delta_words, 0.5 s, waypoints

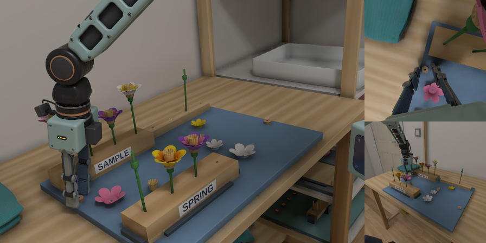R -264 427 666, -17 98 4, 22 0 97, 36. Base. Camera 470, -4 40 92, 99 10 0

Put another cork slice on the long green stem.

R up 1 near 1 close 19 B500500500
